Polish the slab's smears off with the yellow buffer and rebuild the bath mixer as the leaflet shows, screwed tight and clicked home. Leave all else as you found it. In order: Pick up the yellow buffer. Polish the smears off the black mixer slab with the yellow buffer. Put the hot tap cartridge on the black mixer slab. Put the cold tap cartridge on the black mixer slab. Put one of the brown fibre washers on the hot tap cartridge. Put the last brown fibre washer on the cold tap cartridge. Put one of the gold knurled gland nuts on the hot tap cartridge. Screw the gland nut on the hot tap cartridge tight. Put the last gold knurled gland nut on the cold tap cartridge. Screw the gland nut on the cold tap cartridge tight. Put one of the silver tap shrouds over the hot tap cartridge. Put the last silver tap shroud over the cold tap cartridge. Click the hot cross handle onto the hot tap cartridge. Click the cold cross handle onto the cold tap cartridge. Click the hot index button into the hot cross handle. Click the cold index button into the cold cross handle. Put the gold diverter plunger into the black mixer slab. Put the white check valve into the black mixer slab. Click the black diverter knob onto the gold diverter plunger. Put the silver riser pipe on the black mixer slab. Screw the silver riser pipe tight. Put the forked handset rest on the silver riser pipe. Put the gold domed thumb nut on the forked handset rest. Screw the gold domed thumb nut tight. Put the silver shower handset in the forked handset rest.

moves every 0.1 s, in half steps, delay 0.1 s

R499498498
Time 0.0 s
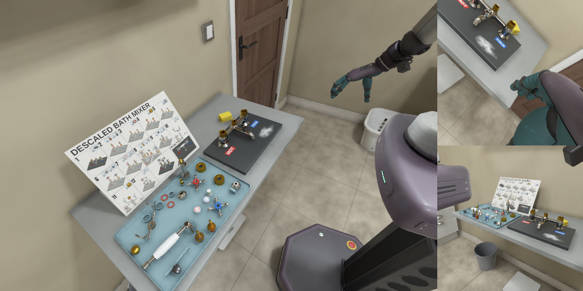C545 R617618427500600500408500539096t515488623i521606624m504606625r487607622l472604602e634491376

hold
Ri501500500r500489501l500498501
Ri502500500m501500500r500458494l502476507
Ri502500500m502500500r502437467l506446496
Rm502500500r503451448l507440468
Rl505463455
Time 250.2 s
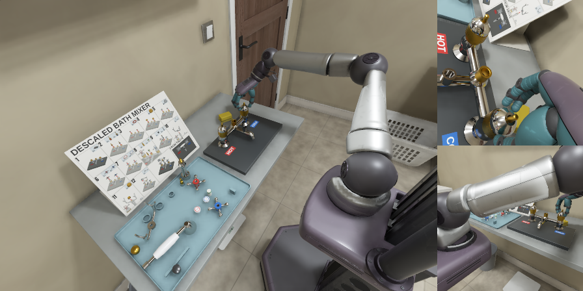C545 R514640454497600501404498473041t515518624i524573626m506574625r490543556l478542551e610581409

Ri499501500r500499504l500499503
R500482497t501501500r500497505l501499505
R500454497r500498506l501499504
R494430485500506500500t500503500i500498500m500498500r500499506l501499504
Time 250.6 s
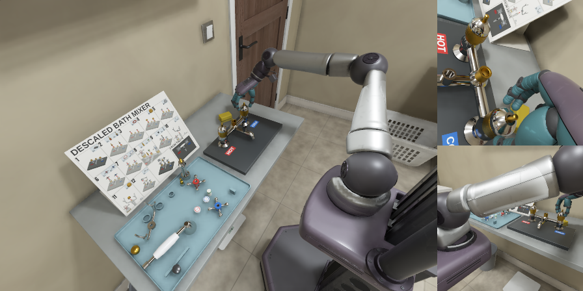C545 R514640454497600501404498473044t515517624i524576626m506576625r490541560l478540555e610581409

R485422468500518500500t500507499i500496499m500496499r500500502l501500501
R470434447500536500500t500502500i500498500m500499500r500500502l500500501
R458456427500556500500t500506499i500497499m500497499r500500499e507406439
R447478411498568499500t500501500i500499500m500499500r500500501
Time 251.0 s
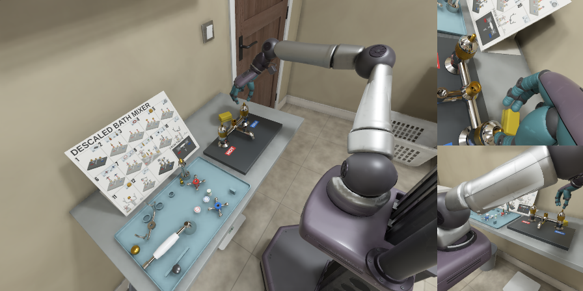C545 R512628450497600501402498482036t515522624i523573625m506573625r490540565l479539559e610572404

R445490401498576499500t500499500
R441494396500578500500i500501501m500501501
R441496393500580500500
R444498399500576500500
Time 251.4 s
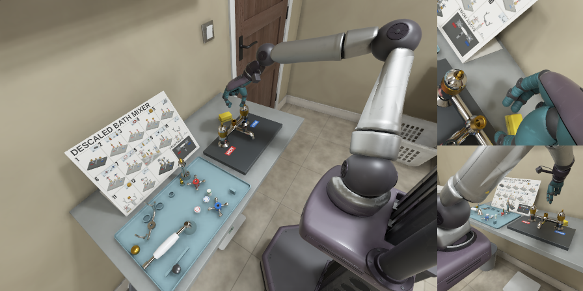C545 R503625435499600502403499524036t515522624i523573625m506572625r490540566l478539559e606551389

R448500407499572502500e381408357
R452500415500568503500e394438375
R453502418500566503500
R454504419500564503500
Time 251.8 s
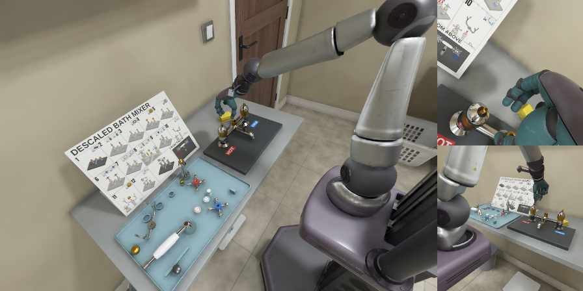C545 R494626418501600501422500562037t515521624i523573626m506573626r490540566l478539559e586533365

R451508414499566502500
R447514408500572500500
R444520403502576501500
R442526399502580501500
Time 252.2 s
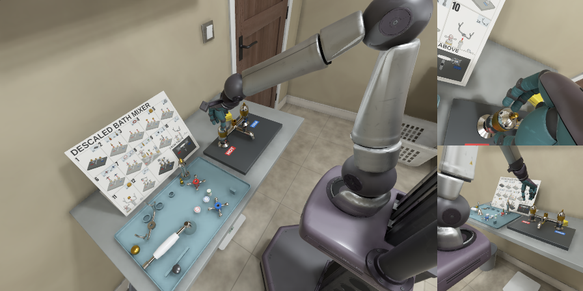C545 R485628404501600500451500587037t515521624i523573626m506573626r490540566l478539559e573531354

R440532398502580501500e392536512
R440536398500580503500e381548514
R441540396499580502500
R443542397499580502500
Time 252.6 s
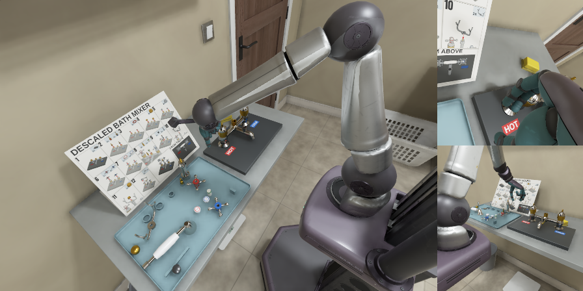C545 R475633387500600501495499600037t515521624i523573626m506573626r490540566l478539559e555536355

R446542400500578500500
R450542405500578500500
R460544424498562499500
R475552450498538499500
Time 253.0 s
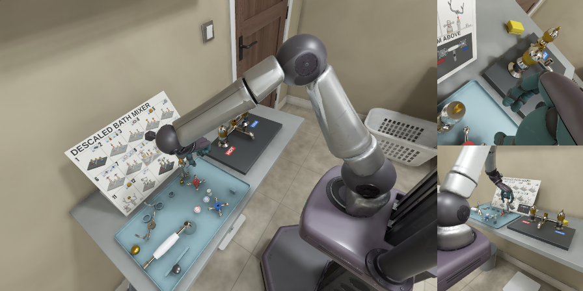C545 R465640370500600501540499592037t515521624i523573626m506573626r490540566l478539559e534547353

R488546476
R497530490
hold
hold
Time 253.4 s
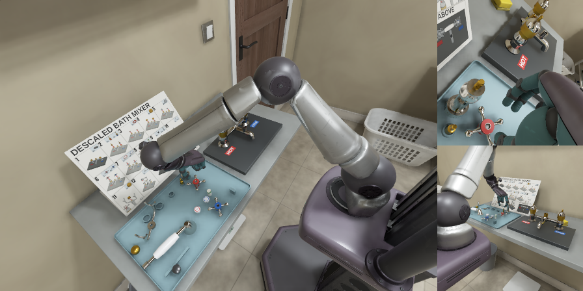C545 R461648364501600500555499584037t515521624i523573626m506573626r490540566l478539559e525555351

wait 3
R503498502
R505498504
hold
hold
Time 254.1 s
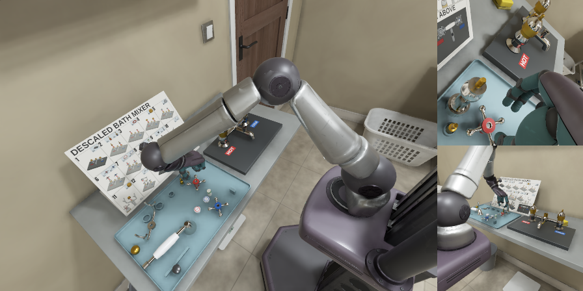C545 R461648364501600500555500584037t515521624i523573626m506573626r490540566l478539559e525555351

hold
hold
R503526500e490514510
R504552501
R504574501
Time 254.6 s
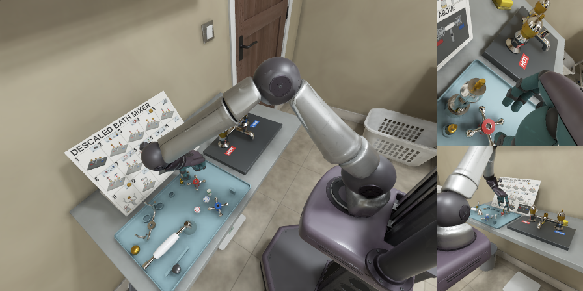C545 R461649364501600500555500584037t515521624i523573626m506573626r490540566l478539559e525555351

R504574501
R503562500500500503500
R503544500
R503524500
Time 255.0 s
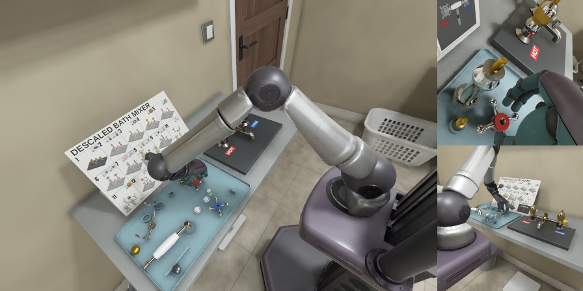C545 R462661364501600500555500584037t515521624i523573626m506573626r490540566l478539559e521560352

R503510500
R503502500500500500500
hold
hold
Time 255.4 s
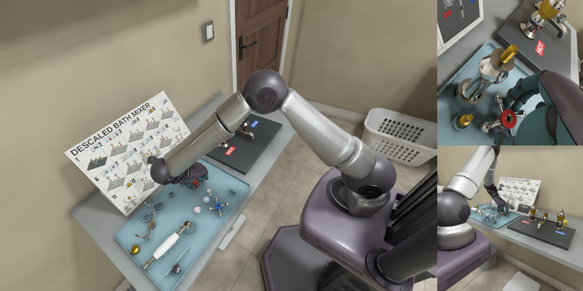C545 R462665364500600500555500584037t515521624i523573626m506573626r490540566l478539559e520562352

Rt500504501i500494500m500494500
hold
Rt500505500i500493499m500494499
Rt500506500i500493500m500494500
Rt500501500i500494500m500494500
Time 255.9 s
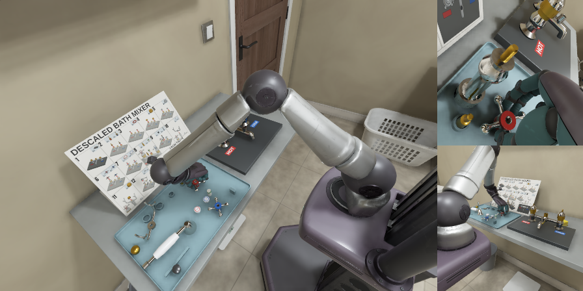C545 R462665364500600500555500584028t515525625i523567626m506568626r490540566l478539559e520562352

Rt500505499i500499499m500498499
Rt501513496i499497498m500497497r500500498l501500498
Rt502520494i499495498m500495497r500500497
R509490512i499492498m500493497r500500497l501500497
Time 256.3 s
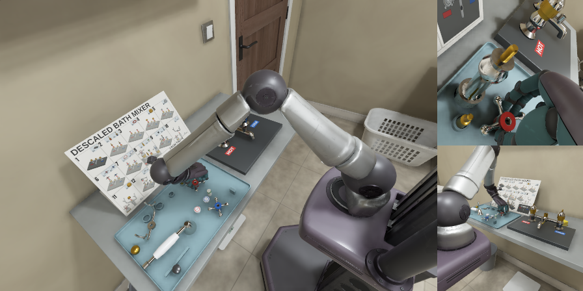C545 R462665364500600500555500584025t515526625i523566625m506566625r490540566l479539559e520562352

R520472533i499491497m499491497r500500497
R533450561500502500500t501515496i499490497r500500497l501500498e541464529
R546430584499502502500r500500497l500500498e560450537
R554418600i500492498r500500497l500500498e572444538
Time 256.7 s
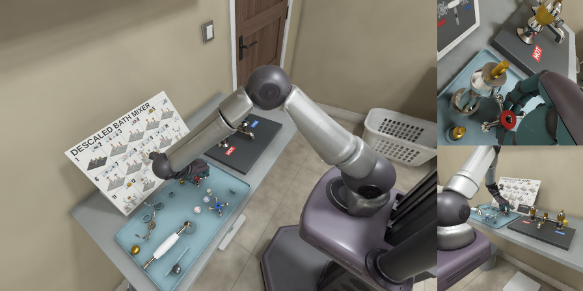C545 R464661368500600500555500584022t515528624i523565625m506566625r490540562l479539556e523559354

R559412607499502502500
R561410608t501517495m500493497r500501497l500501498
R559410609
R559410609500502500500
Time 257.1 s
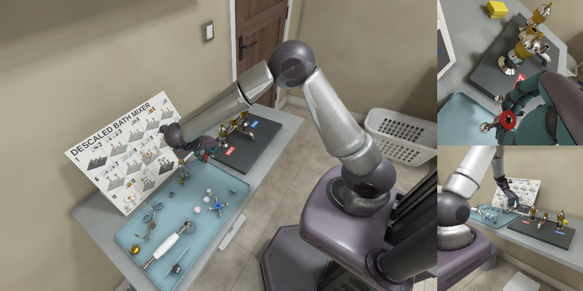C545 R473647386499600499556501583023t515528624i523565625m506565625r490540559l479540553e536549360

R559412609r499501499l500501499e568464517
R561412608499502502500e565470517
R559414607499502502500
R551436590r500502499l500501499
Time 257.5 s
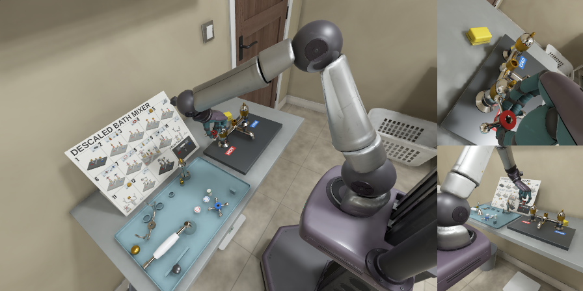C545 R482632404499600499557502582023t515528624i524565625m507565625r490541557l478541552e548542362

R537478564
R521510534
R509516515
hold
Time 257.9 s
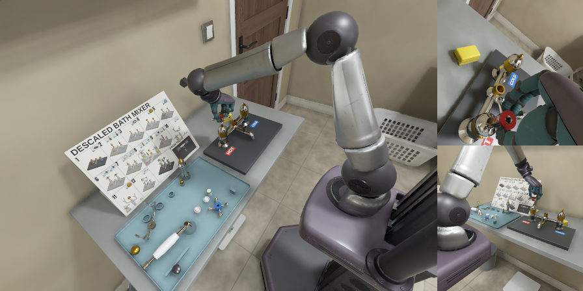C545 R489626417498600498557502582023t515528624i524565625m507565625r490543556l478542551e553540364

hold
hold
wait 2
R501510498501498498500
R501518498502496497500
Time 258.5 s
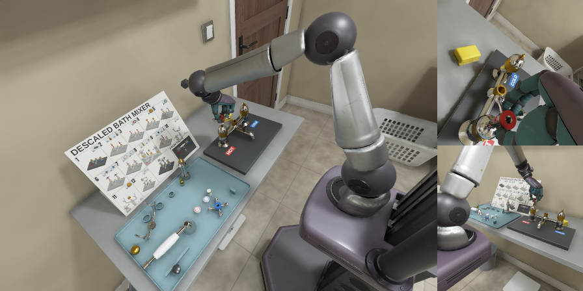C545 R489627417498600499557502582023t515528624i524565625m507565625r490543556l478542551e553540364

R502524497
R503520500
R503512500
hold
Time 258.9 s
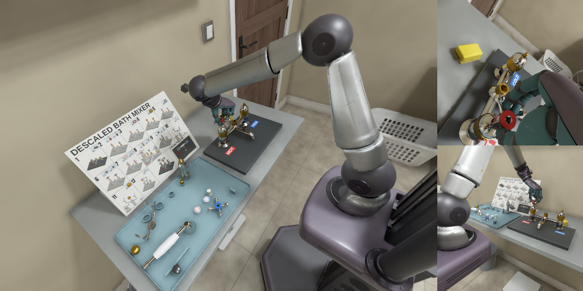C545 R489631417500600500556500583023t515528624i524565625m507566625r490543556l478542551e552541365

hold
hold
Rt502512497i499494498m499494498
Rt501504499i500498499m500498499
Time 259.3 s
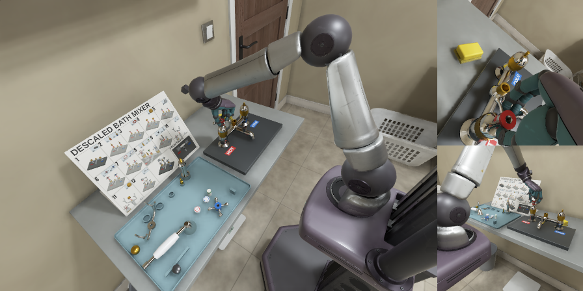C545 R489632417500600500556500583023t515528624i524565625m507566625r490543556l478542551e551541365

Rt500499500i500501500m500501500
Rt499497500i500503500m500503500
Ri500503500m500503500
Rt500498500
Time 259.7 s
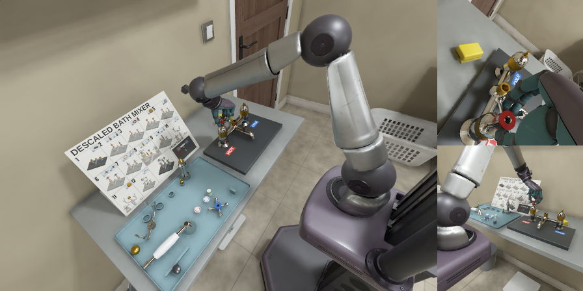C545 R489632417500600500556500583028t515525624i523567625m507568625r490543556l478542551e551541365

R503496500r500499502l500499501
R501480498t500499500i500501500m500501500r500500504l501497503
R501462498r500499505l501498506
R498462499i500501500m499501500r500499503l500500504
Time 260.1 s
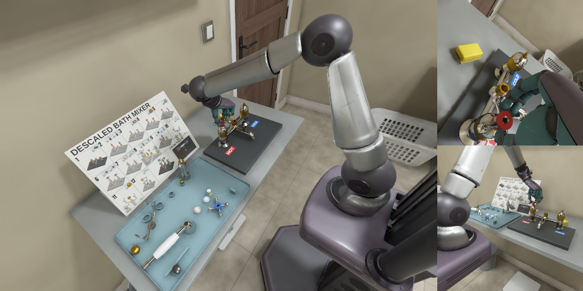C545 R489630417500600500556500583031t515524624i524569625m507570625r490543559l478540553e552541364

R500476500r500497504l500500503
Rr500498503
Rr500499503l500500502
R503498500r500500502
Rt500505500i500497500m500496500r500500502l501499502
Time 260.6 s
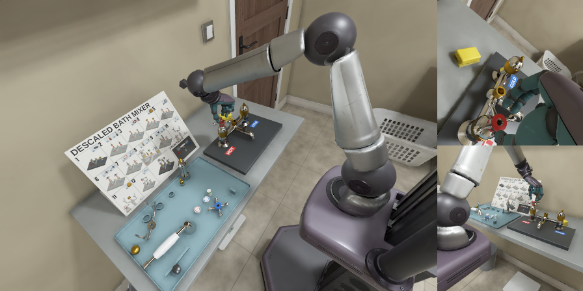C545 R489626417500600500556500583032t515524624i524570625m506570625r490540564l478540558e552540363

hold
R503500500i500497500m500496500
Rt500504500i500497500m500496500
Rt500504500i500497500m500496500
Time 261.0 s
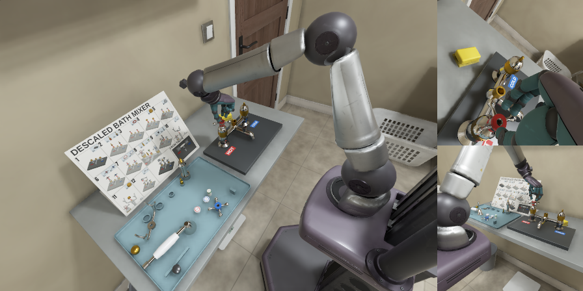C545 R489626417500600500556500583023t515528624i524567625m506566625r490540566l479539559e553540363

Ri500497500m500496500
Rt500503500i500496500m500496500
Rt500504500m500496500
Ri500496500m500496500
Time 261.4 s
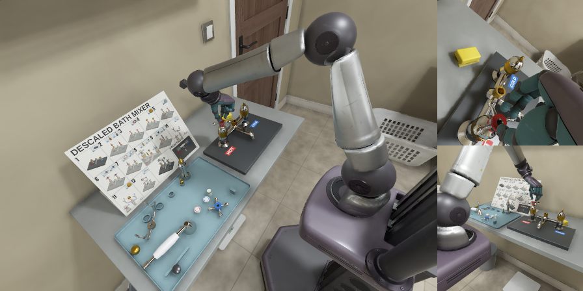C545 R489626417500600500556500583014t515533624i524562625m506561625r490540566l479539559e553540363

Rt500504500i500496500m500496500
Rt500504500i500496500m500496500
Rt500504500i500496500m500496500
Rt500504500i500496500m500495500
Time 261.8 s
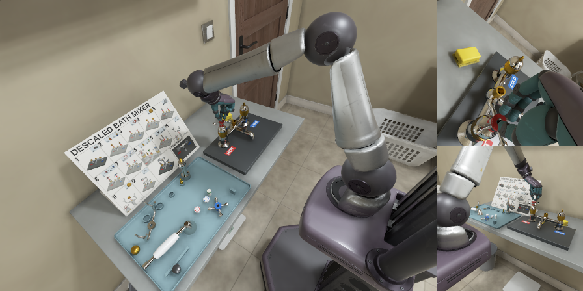C545 R489626417500600500556500583004t516537624i524558625m506556625r490540566l479539559e552540363

Rt499504500i500496500m500495500
Rt499504500i500496500
Rt500501500i500498500m501500500
Rt501506498i499498499m500497498
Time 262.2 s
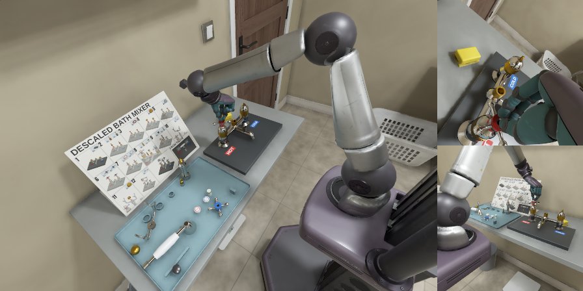C545 R489626417500600500556500583000t515541625i524553625m506551626r490540566l479539559e552540363

Rt501512496i499495498m499494497r500501498l500501498
Rr500500497l501500497
Rt500503499i500499500m500498500r500500497l501500497
Rr500500497l500500498
Rm500498499l500501498
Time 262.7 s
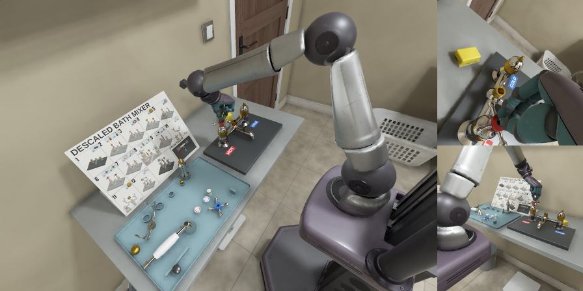C545 R489626417500600500556500583000t515544624i524552625m506551625r490540563l479539557e553540363

R503504500r500501498
R503512500t500504499
R501520498m500498499r500501499
R501524496
